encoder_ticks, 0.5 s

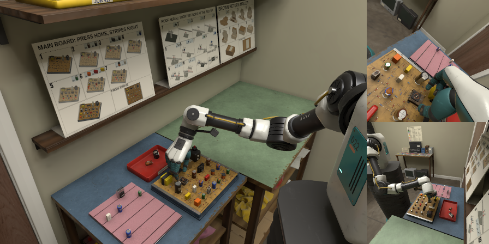R joints 12 40 88 73 -84 -65, 431 -376 45, 0 0 -100, 42 91 0, 21, tips 15 22 125, 15 71 126, 6 44 74, -10 40 66, -21 39 60. Torso joints 402. Base. Camera 303 387 735, 13 -85 -52, -99 -16 1
2187,2506,3050,2882,1088,1310,21,15,22,125,15,71,126,6,44,74,-10,40,66,-21,39,60,402,0,0,2048

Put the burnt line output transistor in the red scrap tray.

2193,2477,2999,2858,1101,1265,21,15,22,125,15,71,126,6,44,74,-10,40,66,-21,39,60,402,0,0,2048
